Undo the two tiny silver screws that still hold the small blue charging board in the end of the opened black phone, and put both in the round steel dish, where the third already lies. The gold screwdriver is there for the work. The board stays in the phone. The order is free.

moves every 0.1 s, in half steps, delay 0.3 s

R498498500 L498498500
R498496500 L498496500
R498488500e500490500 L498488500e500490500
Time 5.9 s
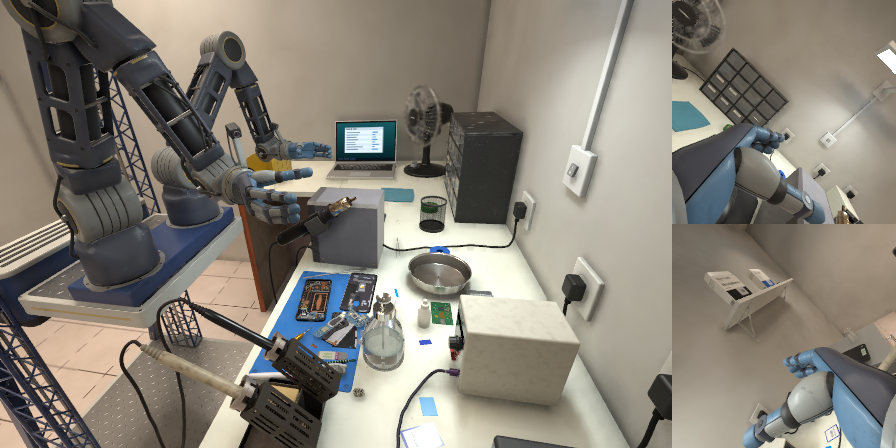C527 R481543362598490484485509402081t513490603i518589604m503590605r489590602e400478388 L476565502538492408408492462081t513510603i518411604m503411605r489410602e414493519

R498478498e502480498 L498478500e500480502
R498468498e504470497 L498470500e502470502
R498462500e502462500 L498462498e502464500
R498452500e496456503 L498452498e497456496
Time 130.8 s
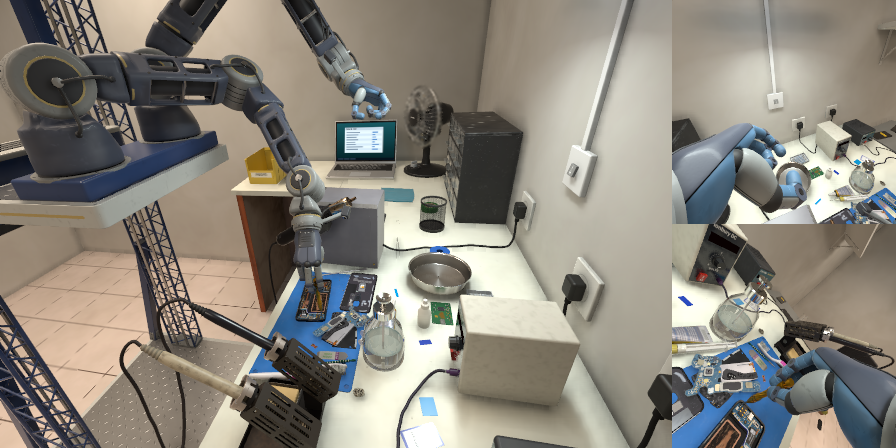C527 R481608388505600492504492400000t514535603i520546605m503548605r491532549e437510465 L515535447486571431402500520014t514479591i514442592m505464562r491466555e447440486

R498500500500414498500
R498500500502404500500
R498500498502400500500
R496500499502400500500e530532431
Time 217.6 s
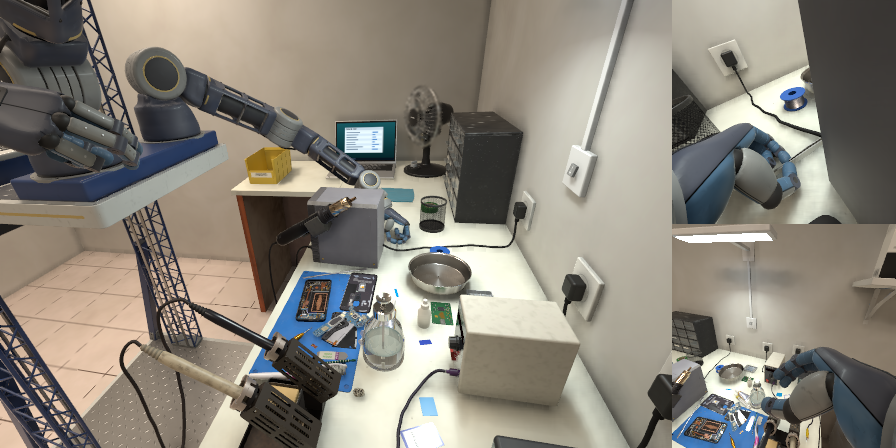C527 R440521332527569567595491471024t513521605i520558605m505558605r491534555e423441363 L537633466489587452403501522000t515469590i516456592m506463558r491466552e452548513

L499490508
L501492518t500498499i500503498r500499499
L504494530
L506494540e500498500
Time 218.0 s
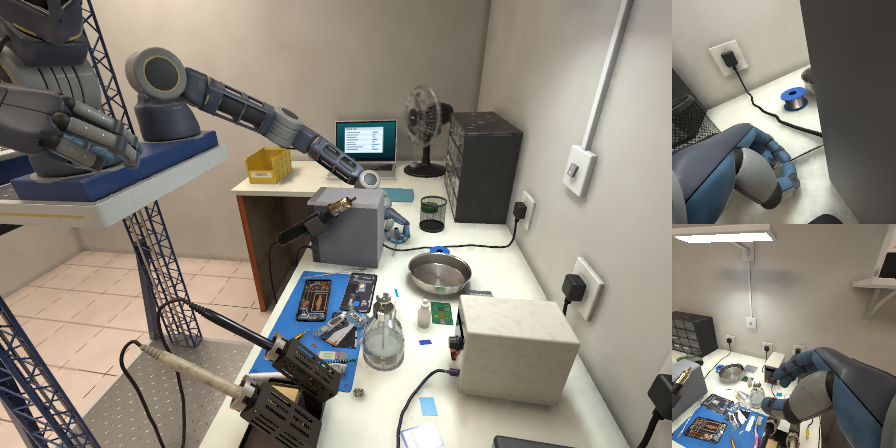C527 R440521332527569567595491471024t513521605i520558605m505558605r491534555e423441363 L536632467489587452403500522000t515468590i516456592m506463558r491466552e452547514

L505494546e502496502
L504490544e499498504
L503480538
L502466530
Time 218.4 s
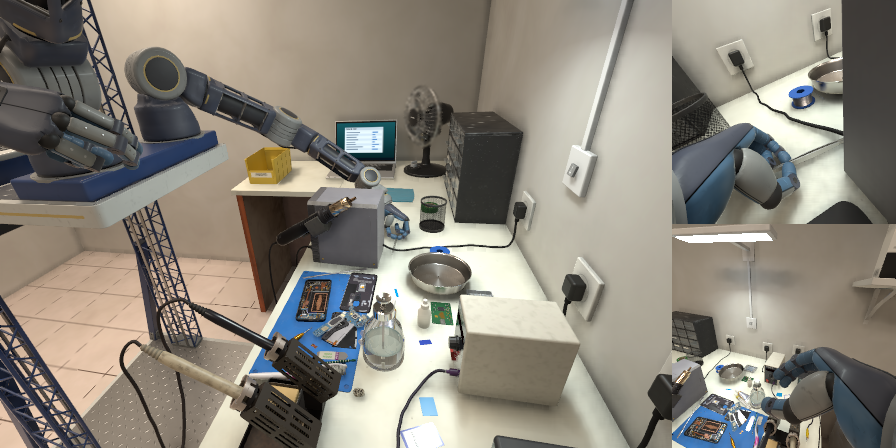C527 R440521332527569567595491471024t513521605i520558605m505558605r491534555e423441363 L538631474489587451403501522000t514468590i516456592m506463558r491465551e451547514

L503446518
L499428508
L499412504
L498400500
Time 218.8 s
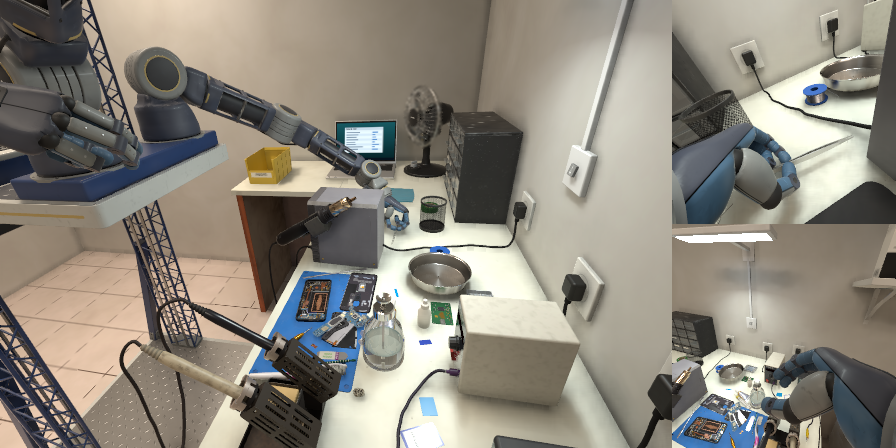C527 R440521332527569567595491471024t513521605i520558605m505558605r491534555e423441363 L539626481489587451403501522000t514468590i516456592m506463558r491465551e451542519

L498390498
L495386497
L495388493
L496394488
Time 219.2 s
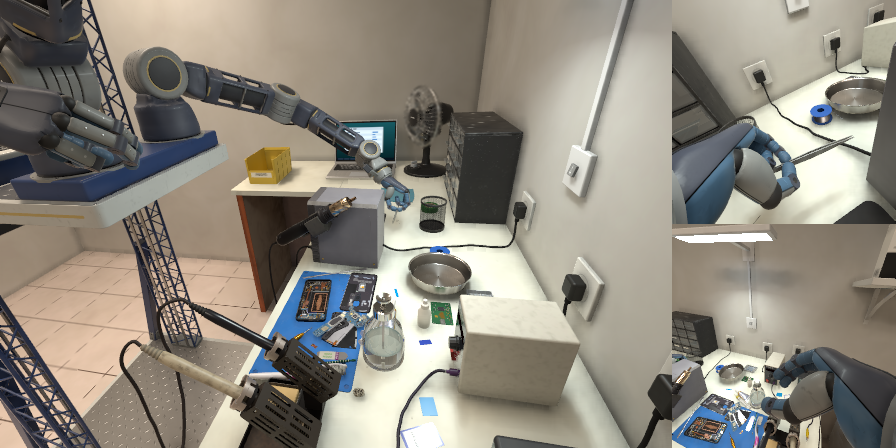C527 R440521332527569567595491471024t513521605i520558605m505558605r491534555e423441363 L539610482490587452403501522000t514468590i516456592m506463558r491465551e451529527

L496400484
L495406480e498432502
L495418477
L495432477
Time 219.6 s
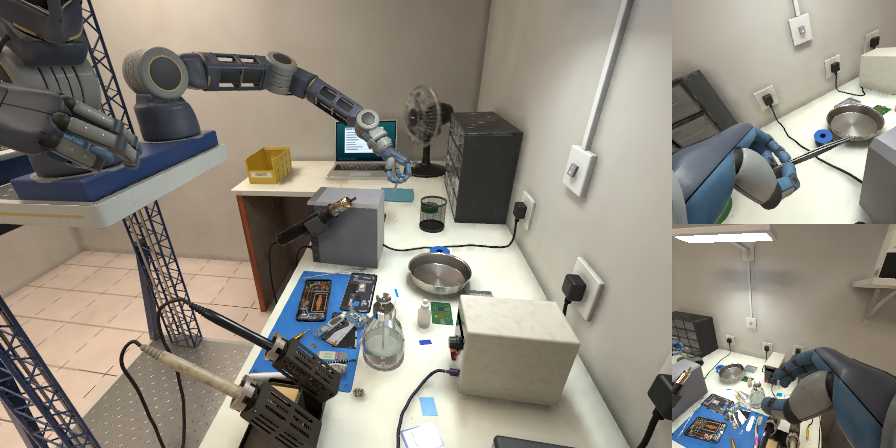C527 R440521332527569567595491471024t513521605i520558605m505558605r491534555e423441363 L538583480490587452403501522000t514468590i516456592m506463558r491465551e450503532

L495452480
L496470486
L497484494
hold
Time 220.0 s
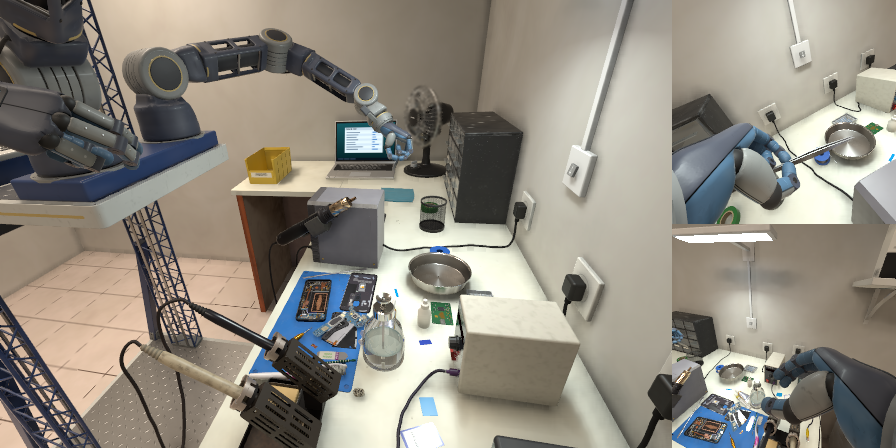C527 R440521332527569567595491471024t513521605i520558605m505558605r491534555e423441363 L538569476489587452403501522000t514468590i516456592m506463558r491465551e450493532

hold
hold
L490488487502504498500
L482474472503506495500
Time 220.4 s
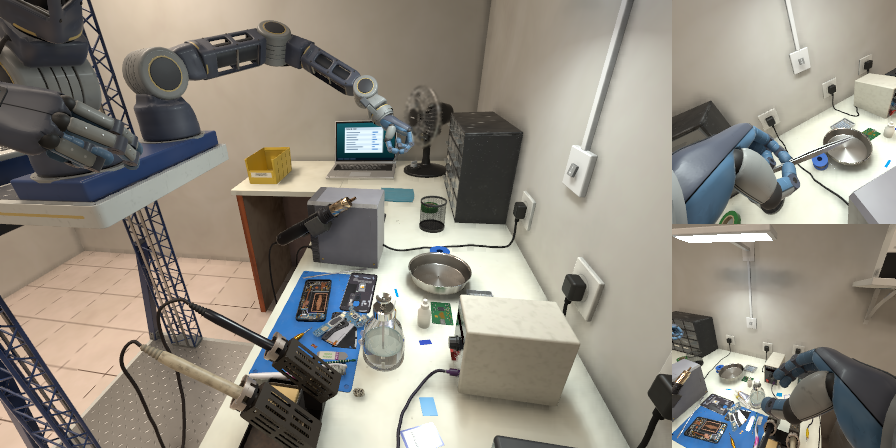C527 R440521332527569567595491471024t513521605i520558605m505558605r491534555e423441363 L537565474489587452403500522000t514468590i516456592m506463558r491465551e450489531

L471462456507510493500
L461454441510514488500
L448448421516518484500
L438450408518522481500
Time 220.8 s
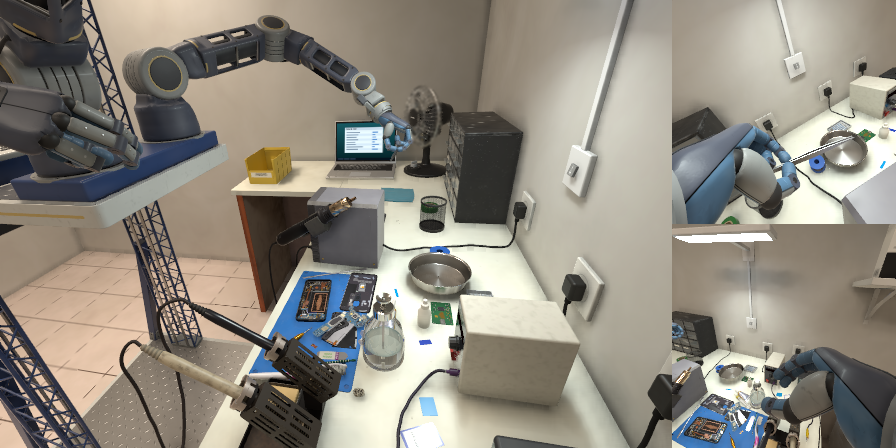C527 R440521332527569567595491471024t513521605i520558605m505558605r491534555e423441363 L535561470490588454403502525000t514468590i516456592m506463558r491465551e449486530

L433456399519526481500
L433464397519528481500
L430474395521528479500
L428486395521528479500
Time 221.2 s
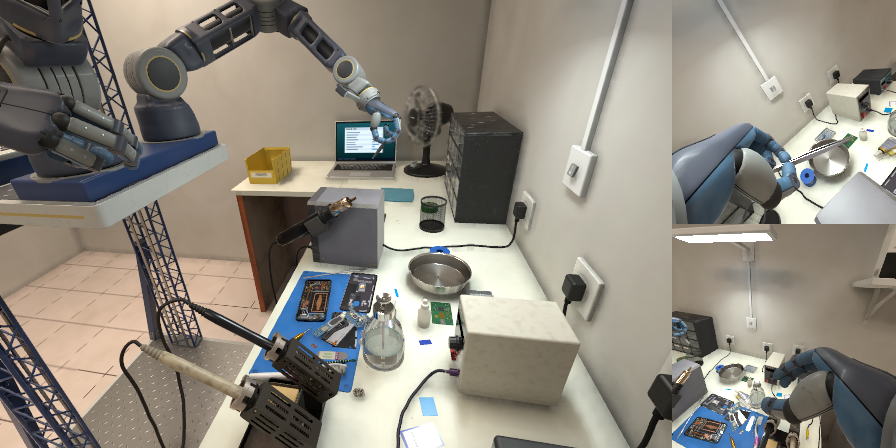C527 R440521332527569567595491471024t513521605i520558605m505558605r491534555e423441363 L522551450496595468410511543000t514468590i516456592m506463558r491465551e449461516

L426500393523528476500
L427514397523530476500
L427530401523530476500
L428548407523530476500
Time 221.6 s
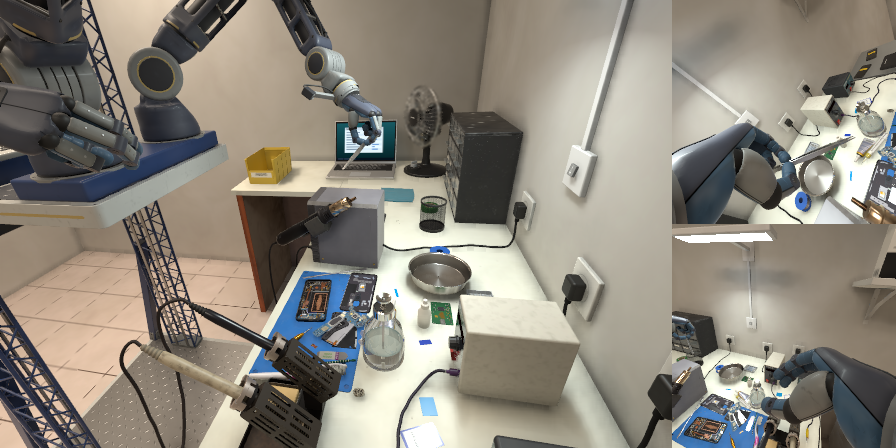C527 R440521332527569567595491471024t513521605i520558605m505558605r491534555e423441363 L507548427507598483424516563000t514468590i516456592m506463558r491465551e449442487

L431566417523530476500
L437580426523528476500
L444594437519524479500
L452602448516522484500
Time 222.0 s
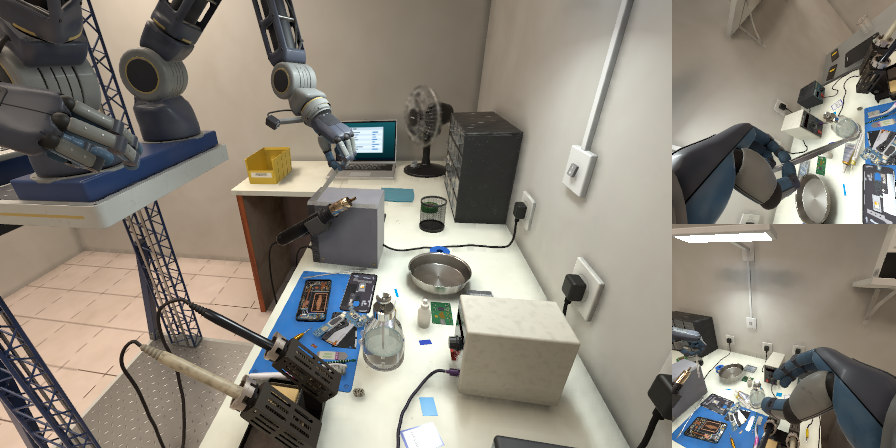C527 R440521332527569567595491471024t513521605i520558605m505558605r491534555e423441363 L495556409520598495440516579000t514468590i516456592m506463558r491465551e449440463

L460610459512516488500
L467612466511512490500e527606423
L474604475507508493500e524602442
L480592485503504495500e520594459
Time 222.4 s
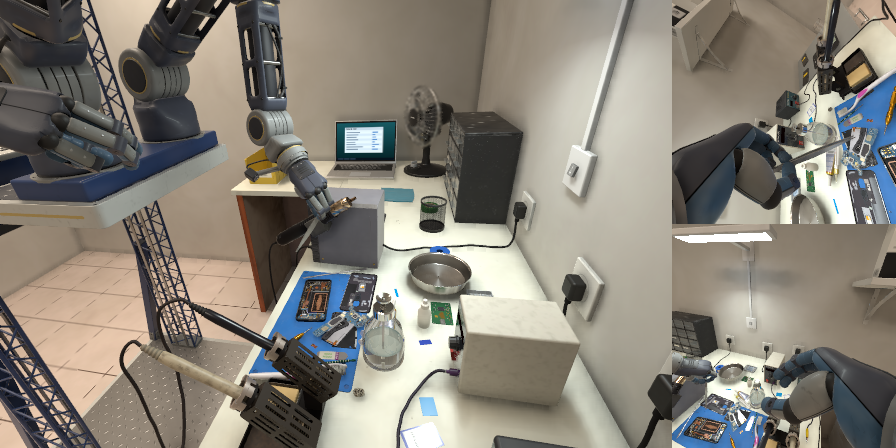C527 R440521331527569567595491471024t513521605i520558605m505558605r491534555e423441363 L484580396534594504458511590000t514468590i516456592m506463558r491465551e455459432

L484578490502504498500
L489564494500502498500
L493546497
L496532499
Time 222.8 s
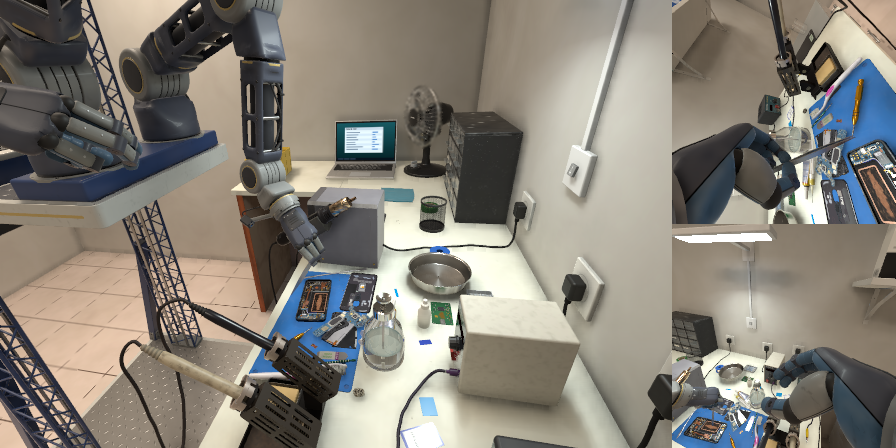C527 R440521331527569567595491471024t513521605i520558605m505558605r491534555e423441363 L480599392538592507463509592000t514468590i516456592m506463558r491465551e459475424

L496516501t501499500
hold
hold
hold
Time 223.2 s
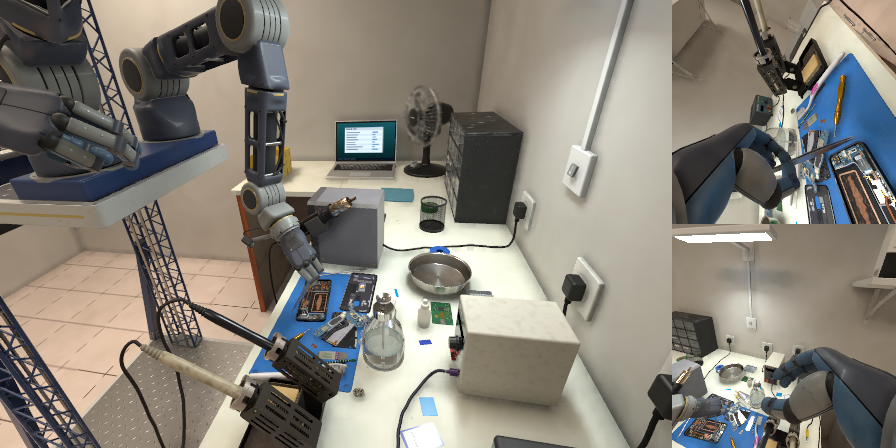C527 R440521331527569567595491471024t513521605i520558605m505558605r491534555e423441363 L478609391538592506463509593000t514468590i516456592m506463558r491465551e460487420

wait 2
Li500502499
Lr500501501
Lt500499500m500500501
hold
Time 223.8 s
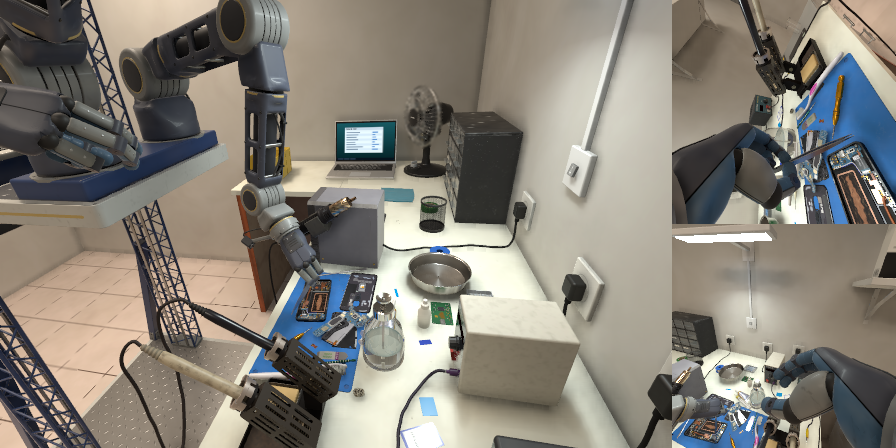C527 R440521331527569567595491471024t513521605i520558605m505558605r491534555e423441363 L478609391538592506463509593000t515469590i516456592m506463558r491465551e460487420

Li500501499r500500501
hold
hold
Lm499500501
